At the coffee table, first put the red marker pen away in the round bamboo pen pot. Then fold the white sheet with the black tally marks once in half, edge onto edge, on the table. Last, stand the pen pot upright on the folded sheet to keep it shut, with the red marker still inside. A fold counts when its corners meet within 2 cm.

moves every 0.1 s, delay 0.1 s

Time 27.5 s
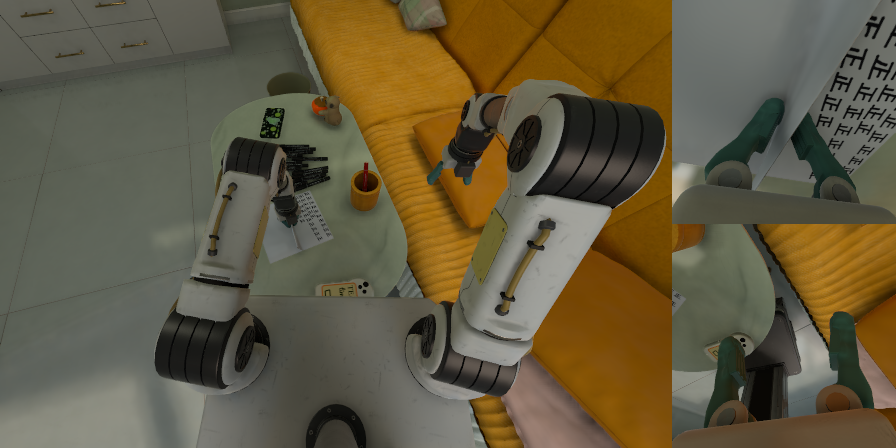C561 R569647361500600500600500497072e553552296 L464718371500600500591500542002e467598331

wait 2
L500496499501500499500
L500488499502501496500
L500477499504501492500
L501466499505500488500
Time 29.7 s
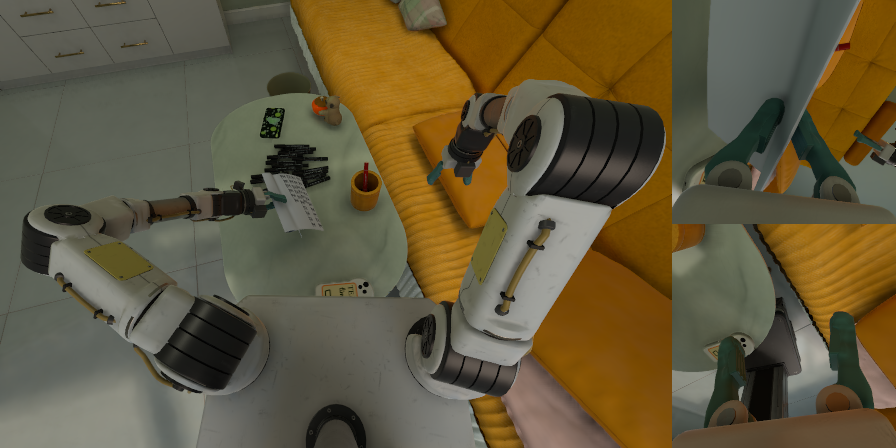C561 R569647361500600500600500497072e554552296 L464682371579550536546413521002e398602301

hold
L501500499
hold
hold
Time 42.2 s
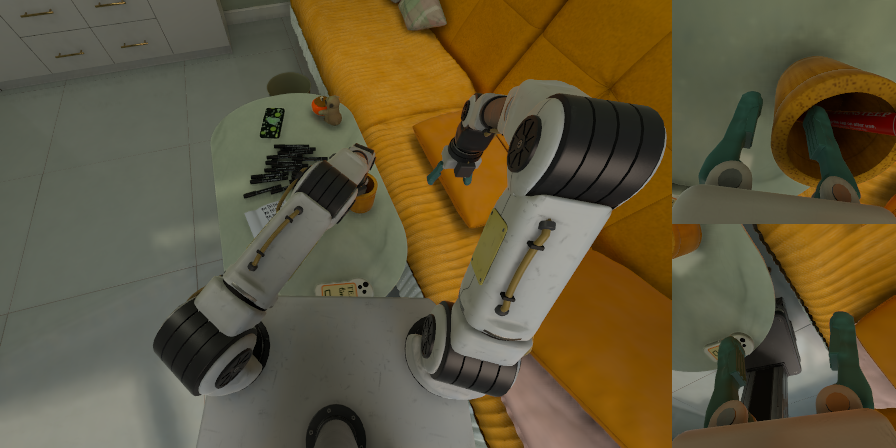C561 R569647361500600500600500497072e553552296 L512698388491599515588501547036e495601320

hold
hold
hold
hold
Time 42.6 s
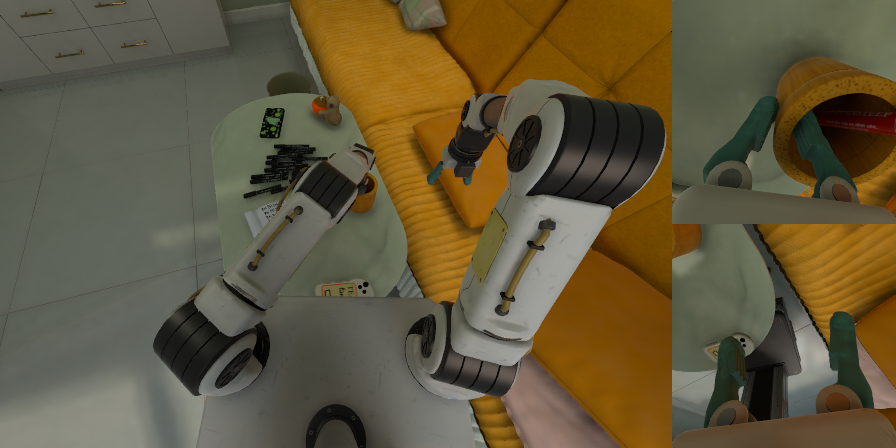C561 R569647361500600500600500497072e553552296 L512698388491599515588501547010e495601320

hold
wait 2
L499492500
L499485500
L500478499
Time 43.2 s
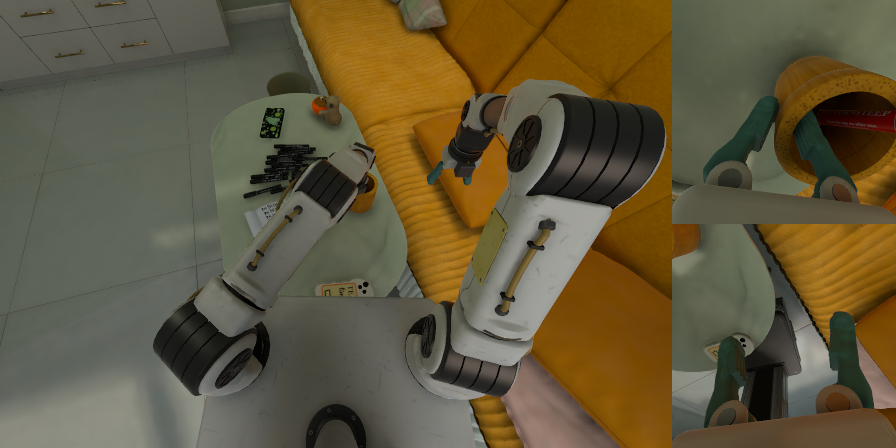C561 R569647361500600500600500497072e553552296 L512696388491599515588501547010e495599319

L500474499
L500475499
L499481500
L499489500
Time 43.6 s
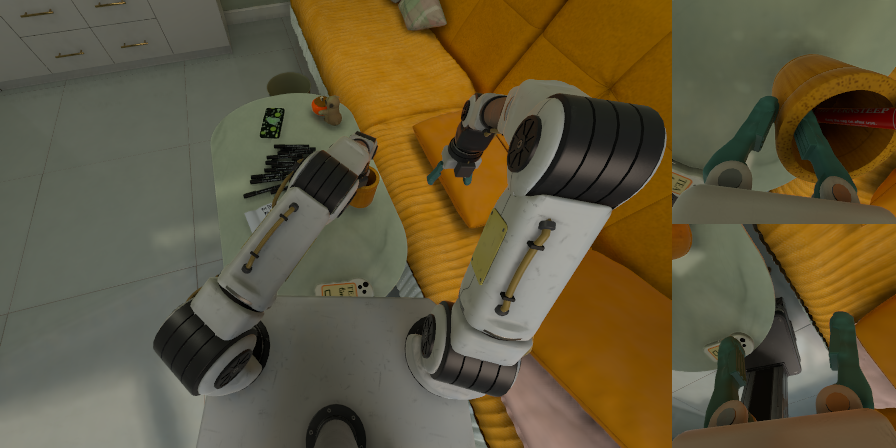C561 R569647361500600500600500497072e553552296 L512687388491599515588501547010e495593317

hold
hold
hold
L489498495
L477498490501500499500
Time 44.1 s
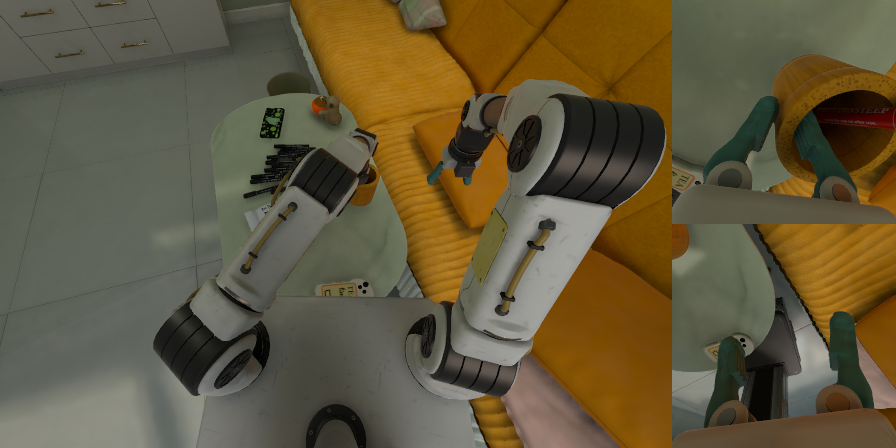C561 R569647361500600500600500497072e553552296 L512686388491599515588501547010e495591317

L464497486
L454497482
L449497480
L447497479
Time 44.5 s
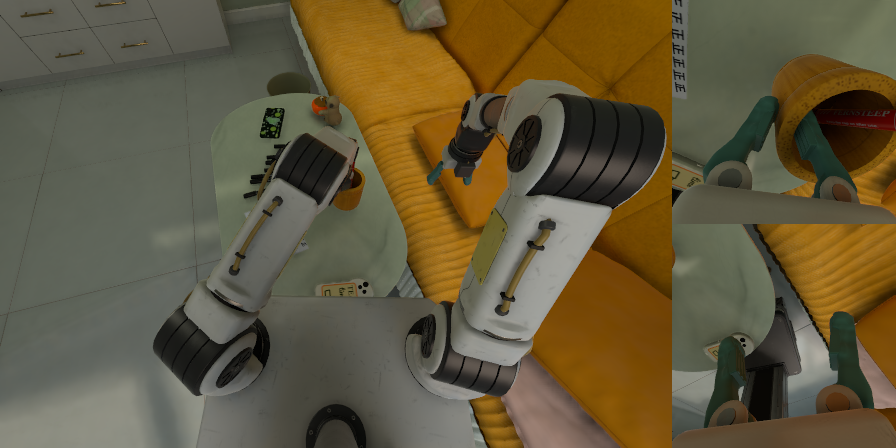C561 R569647361500600500600500497072e553552296 L495685382492598516588500547010e488580316

L447497479
L447497479
L447498479
L449498479
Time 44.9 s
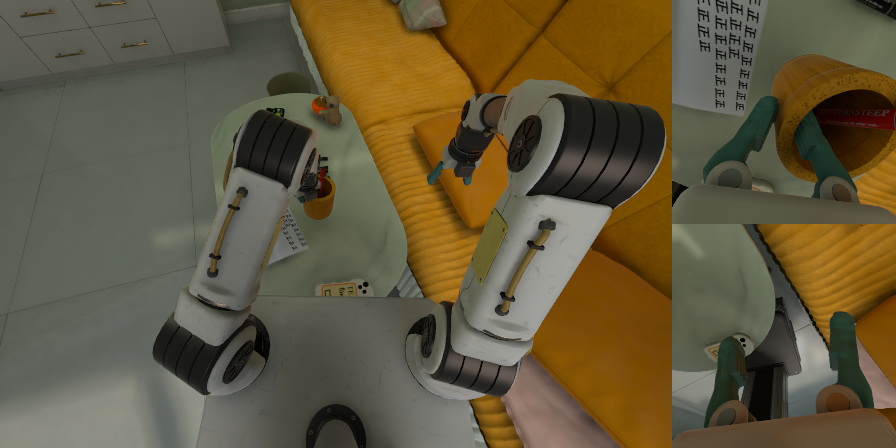C561 R569647361500600500600500497072e553552296 L473685373492598516588500547010e476571316

L448497479
L449498480
L451501481
L455506482
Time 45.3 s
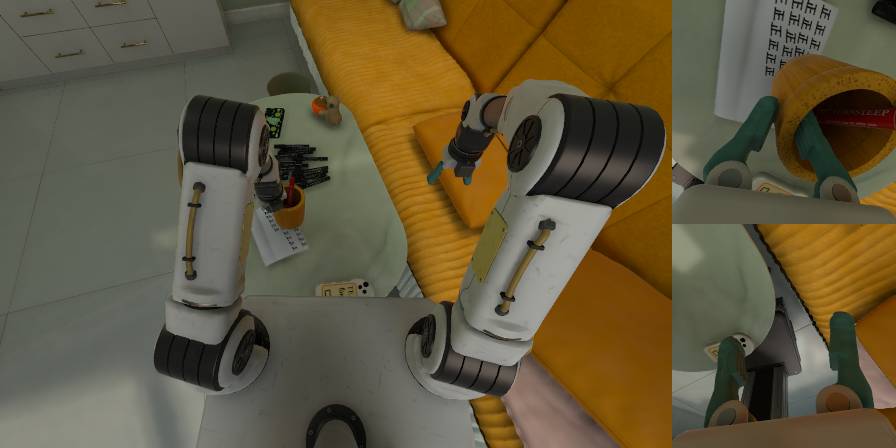C561 R569647361500600500600500497072e553552296 L451685365492598516588500547010e462566316

L470516488
L484524494
L495523498
L499517498
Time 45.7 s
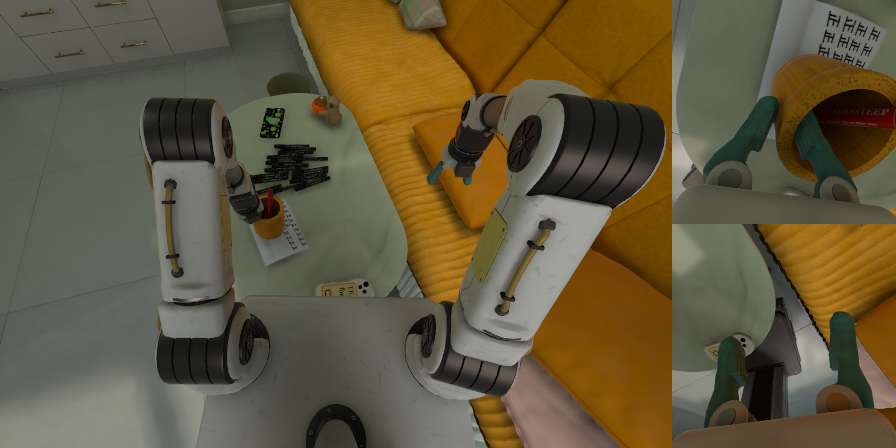C561 R569647361500600500600500497072e554552296 L439693361492599515588500547010e454572321

L500512499
L500509500
L501505499
hold
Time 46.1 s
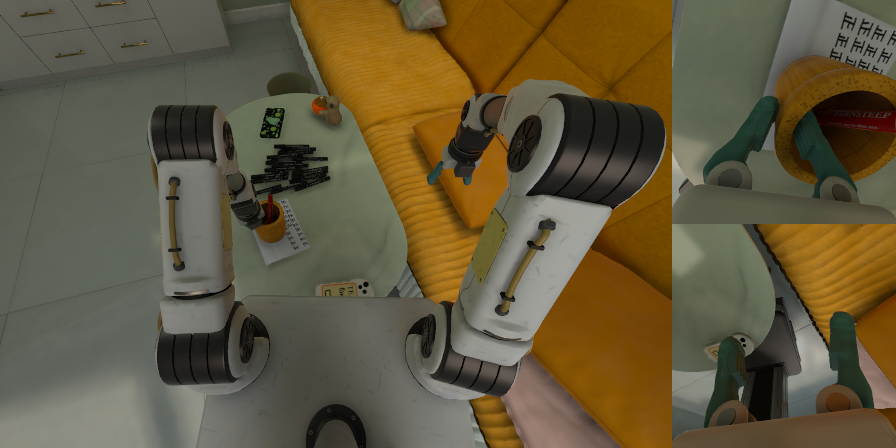C561 R569647361500600500600500497072e554552296 L439698361492598515588500547010e453575323

hold
hold
hold
L500499499
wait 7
L500499499500500500524
hold
hold
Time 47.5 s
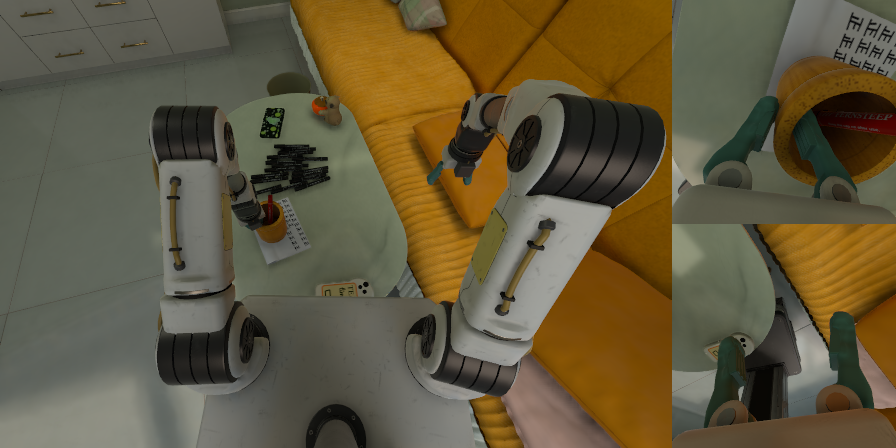C561 R569647361500600500600500497072e554552296 L439698360492598515588500547010e453575323

hold
hold
L500499500
L500498500
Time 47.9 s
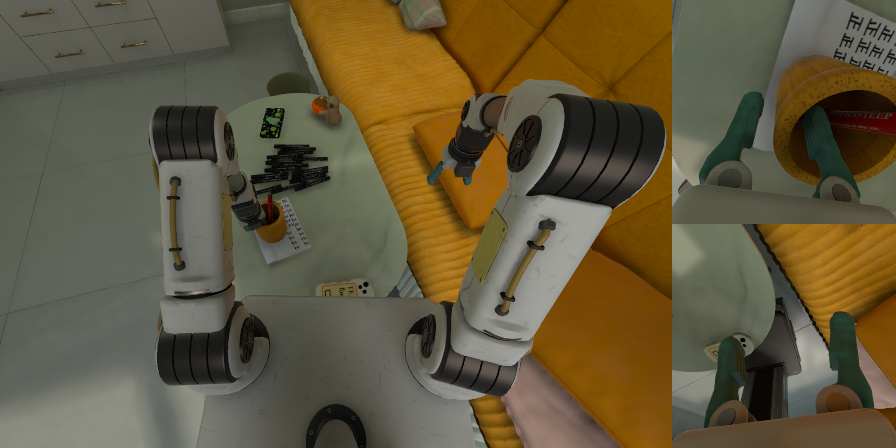C561 R569647361500600500600500497072e554552296 L439698360492598515588500547034e453575323

L500490499
L501479497
L502467496
L502458496500500500538
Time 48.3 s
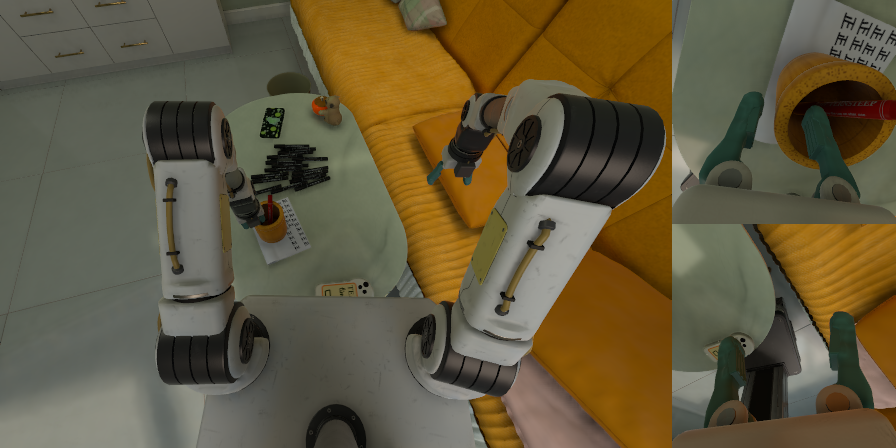C561 R569647361500600500600500497072e554552296 L440690359492598516588500547034e455568318

L502451496
L502449496
L502459496
L501472497499500500500
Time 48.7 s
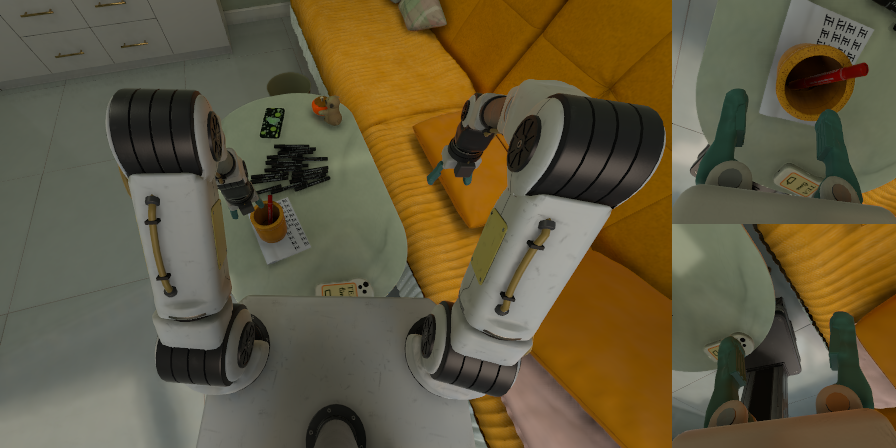C561 R569647361500600500600500497072e554552297 L441672358492598516588500547070e457558308

L500487499
L500495500
hold
hold
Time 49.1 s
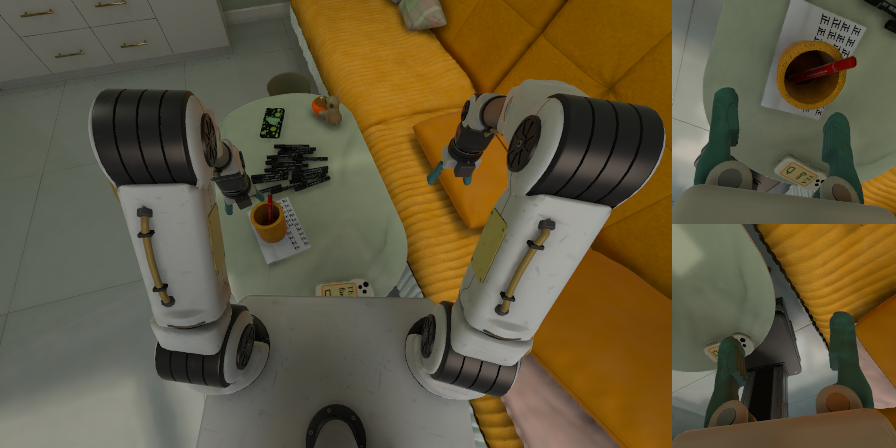C561 R569647361500600500600500497072e554552296 L441667358492599515588500547072e458554303

hold
hold
hold
hold
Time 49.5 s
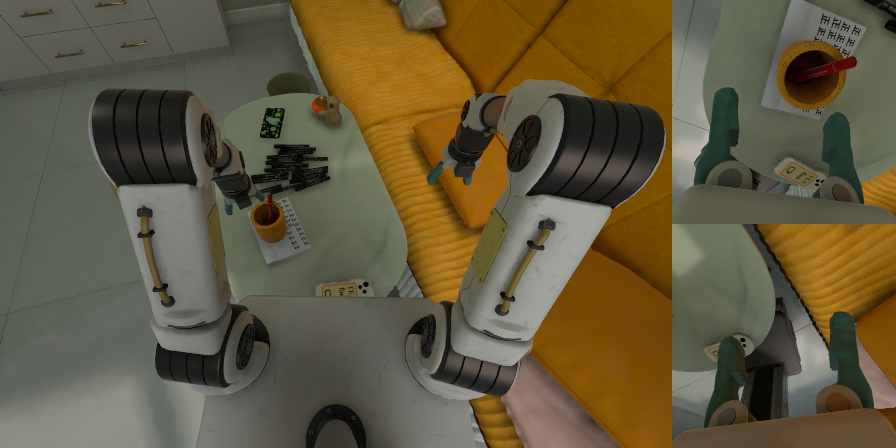C561 R569647361500600500600500497072e554552296 L441667358492599515588500547072e458554303

hold
hold
hold
hold
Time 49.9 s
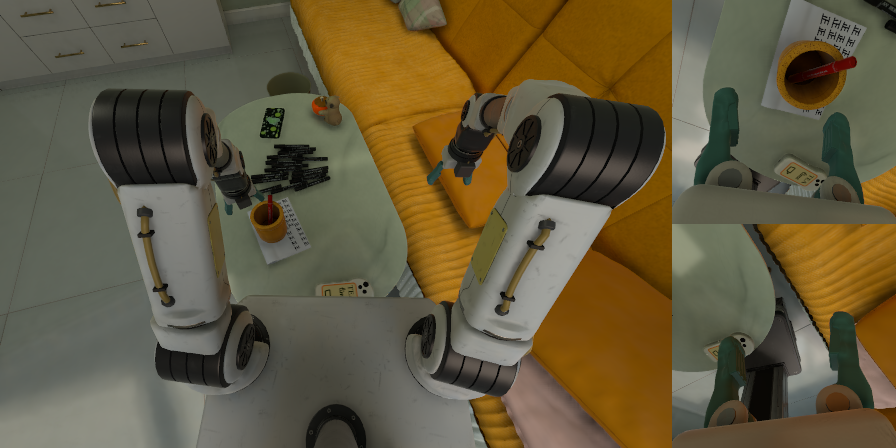C561 R569647361500600500600500498072e554552297 L441667358492599515588500547072e458554303

done
